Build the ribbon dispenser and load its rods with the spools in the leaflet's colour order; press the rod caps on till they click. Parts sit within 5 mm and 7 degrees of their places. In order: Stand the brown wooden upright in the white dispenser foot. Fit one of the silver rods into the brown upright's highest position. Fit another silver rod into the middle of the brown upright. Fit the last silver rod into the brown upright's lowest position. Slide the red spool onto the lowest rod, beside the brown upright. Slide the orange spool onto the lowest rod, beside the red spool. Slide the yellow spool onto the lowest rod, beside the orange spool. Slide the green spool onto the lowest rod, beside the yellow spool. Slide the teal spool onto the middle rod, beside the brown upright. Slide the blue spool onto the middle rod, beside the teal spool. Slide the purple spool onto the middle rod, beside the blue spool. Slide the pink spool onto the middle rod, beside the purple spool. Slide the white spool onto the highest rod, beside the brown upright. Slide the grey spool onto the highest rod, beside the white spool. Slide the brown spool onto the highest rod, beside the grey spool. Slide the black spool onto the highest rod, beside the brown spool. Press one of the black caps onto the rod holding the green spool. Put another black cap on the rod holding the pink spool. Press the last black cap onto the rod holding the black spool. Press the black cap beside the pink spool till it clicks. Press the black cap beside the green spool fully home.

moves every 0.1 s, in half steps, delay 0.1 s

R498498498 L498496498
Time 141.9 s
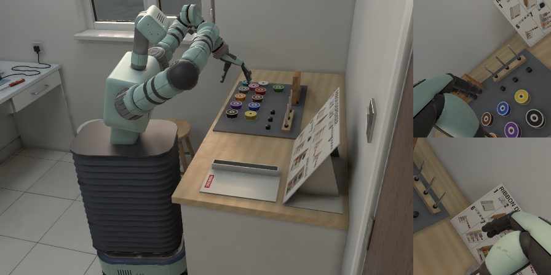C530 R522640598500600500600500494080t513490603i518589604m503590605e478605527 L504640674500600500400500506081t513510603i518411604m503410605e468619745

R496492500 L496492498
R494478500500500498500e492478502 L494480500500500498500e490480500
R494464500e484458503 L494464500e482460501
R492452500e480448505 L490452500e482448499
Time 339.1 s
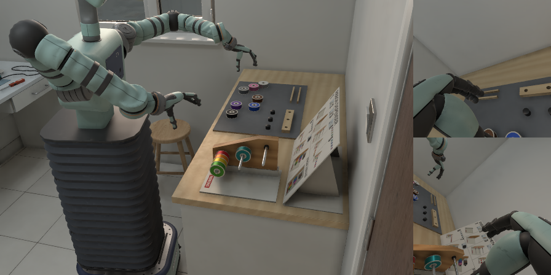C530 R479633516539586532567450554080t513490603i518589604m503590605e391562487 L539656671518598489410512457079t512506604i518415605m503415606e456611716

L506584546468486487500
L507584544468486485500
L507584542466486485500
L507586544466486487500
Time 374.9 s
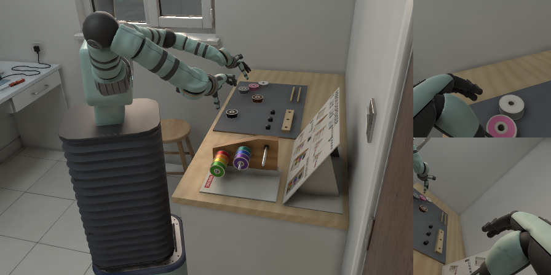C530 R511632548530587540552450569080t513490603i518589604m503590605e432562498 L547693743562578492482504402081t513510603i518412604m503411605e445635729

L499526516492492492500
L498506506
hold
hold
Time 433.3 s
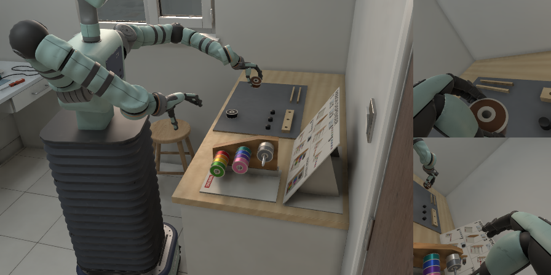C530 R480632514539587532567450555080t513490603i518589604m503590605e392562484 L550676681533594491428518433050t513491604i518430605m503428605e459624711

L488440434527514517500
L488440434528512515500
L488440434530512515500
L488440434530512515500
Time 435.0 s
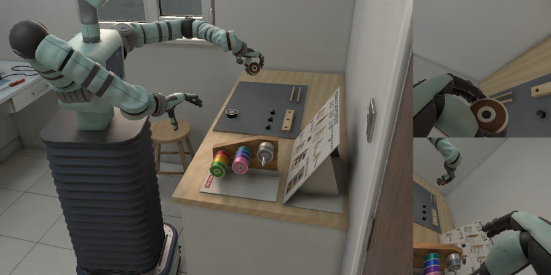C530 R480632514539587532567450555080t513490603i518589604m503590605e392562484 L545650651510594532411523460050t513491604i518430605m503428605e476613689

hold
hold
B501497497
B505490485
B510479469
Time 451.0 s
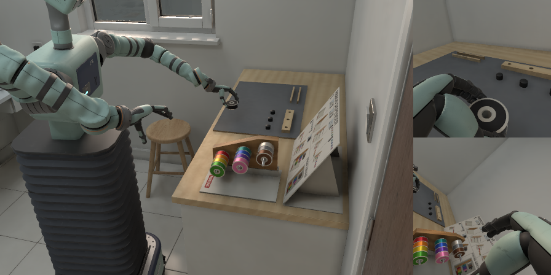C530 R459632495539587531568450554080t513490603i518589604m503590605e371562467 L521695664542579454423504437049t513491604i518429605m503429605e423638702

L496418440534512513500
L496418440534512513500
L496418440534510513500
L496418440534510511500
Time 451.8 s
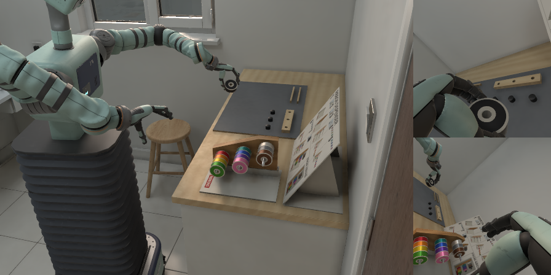C530 R459632495539587531568450554080t513490603i518589604m503590605e371562467 L520663641523597493413517454049t513491604i518429605m503429605e441620692

L496432448530508509500
L495446460522506509500
L497468478512504504500
hold
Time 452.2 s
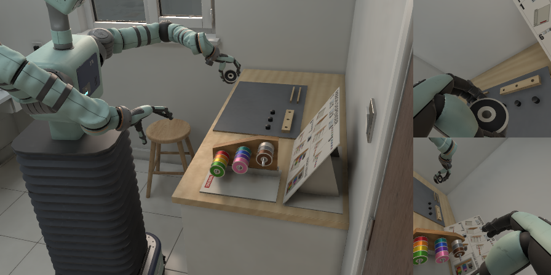C530 R459632495539587531568450554080t513490603i518589604m503590605e371562467 L519648630515598513409519464049t513491604i518429605m503429605e451613681

hold
hold
hold
hold
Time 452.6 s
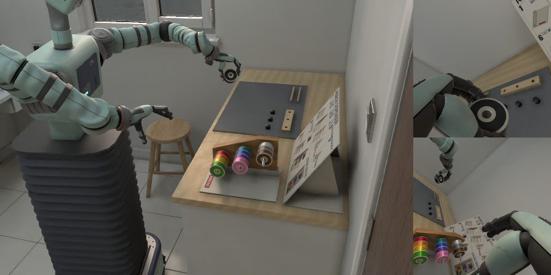C530 R459632495539587531568450554080t513490603i518589604m503590605e371562467 L519648630515598514408519465049t513491604i518429605m503429605e452613680

B502498496
B509491484
B518481467
B525473452
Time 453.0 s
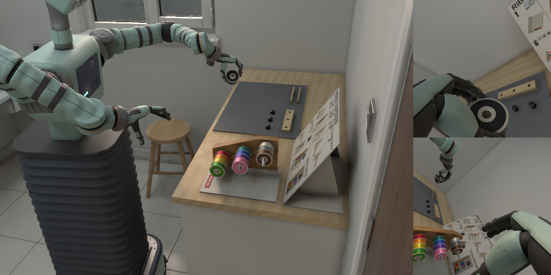C530 R458631491541587529569450552080t513490603i518589604m503590605e370562465 L522648623516598512407519468049t513491604i518429605m503429605e456613676

B531467442
B534463436
B534462435
Lt500486499i499509500 B531465440
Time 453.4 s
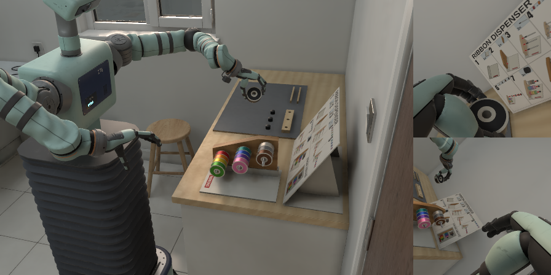C530 R453633457545587522578450538080t513490603i518589604m503590605e361562451 L540648576517598510403519485049t513491604i518429605m503429605e481613644

B526471450
B519480464
B510490481
hold
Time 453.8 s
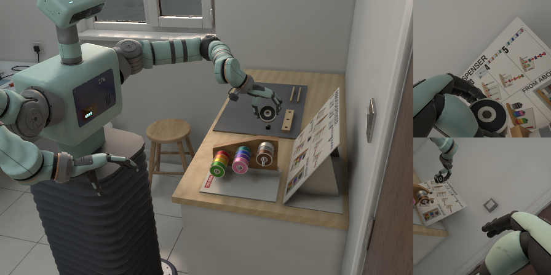C530 R443633434548586517582450527080t513490603i518589604m503590605e350562440 L545648540519598508402519498049t513491605i518429606m503429605e499612613

hold
hold
hold
hold
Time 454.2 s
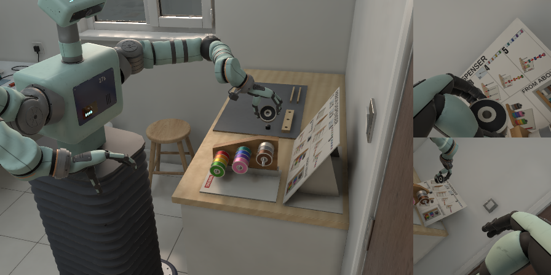C530 R443632436548587515582450527080t513490603i518589604m503590605e349562439 L545648542519598507402519498049t513491605i518429606m503429605e500613611

hold
hold
L498496506500500500500
L498496506
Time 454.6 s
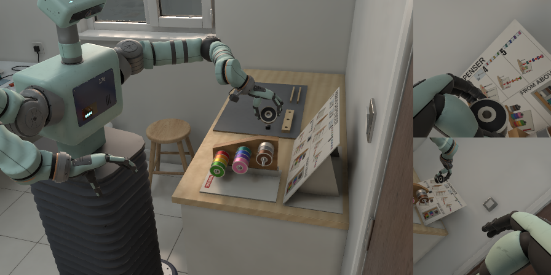C530 R443633434548587516582450527080t513490603i518589604m503590605e350562439 L545648540519598508402519499049t513491605i518429606m503429605e500613611

hold
L496504492506502500500
L491514478516504501500
L487524464524504499500
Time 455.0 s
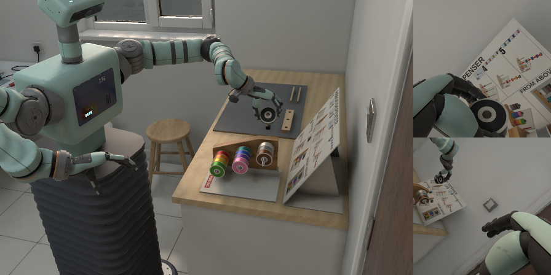C530 R443632435548587516582450527080t513490603i518589604m503590605e350562439 L545649539519598511402519500049t513491605i518429606m503429605e500613610

L485530457530506499500
L483532455534506501500
L483532455534506499500
L483532455532508499500
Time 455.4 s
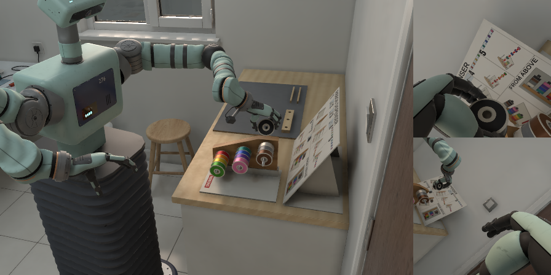C530 R443632435548587516582450527080t513490603i518589604m503590605e350562439 L542656530519592533402517508049t513491605i518429606m503429605e502615595

L483532457532508501500
L483534457532508501500
L483534457532508499500
L483532457532508499500
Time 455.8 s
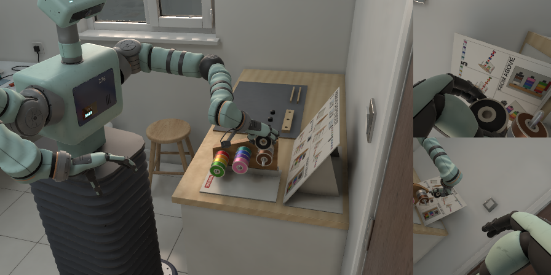C530 R443632435548587516582450527080t513490603i518589604m503590605e350562439 L539664521521581554402513518049t513491605i518429606m503429605e500619577

L483532457532508499500
L485530461528506499500
L487524472522506499500
L491514484514504500500
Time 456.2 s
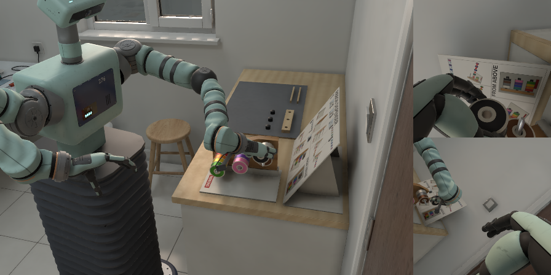C530 R443632434548587516582450527080t513490603i518589604m503590605e350562439 L536671512524567571403508525049t513491605i518429606m503429605e493624560

L496504496
hold
hold
hold
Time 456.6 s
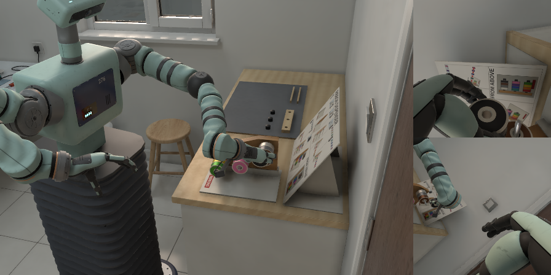C530 R443632435548587516582450527080t513490603i518589604m503590605e350562439 L536672510524563573404507526049t513491605i518429606m503429605e490626556

hold
L502526504500500498500
L506556508502498498500
L508562514504496498500
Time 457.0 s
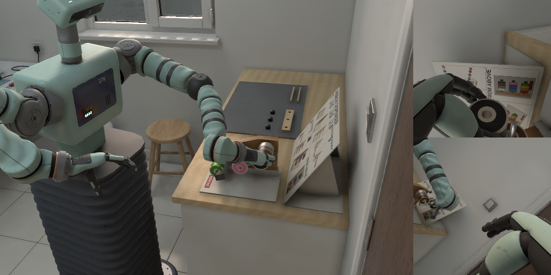C530 R443632435548586516582450527080t513490603i518589604m503590605e350562439 L536677510524563574404507526049t513491605i518429606m503429605e489627555

L507552520
L507530528500498500500
L507506536
L509496542
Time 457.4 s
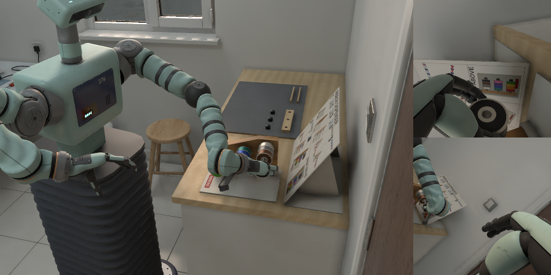C530 R443632435548587516582450527080t513490603i518589604m503590605e350562439 L538686515523561575403507524049t513491605i518429606m503429605e487634555

L509494544e525490537
L509496540
L507496534
L503496522
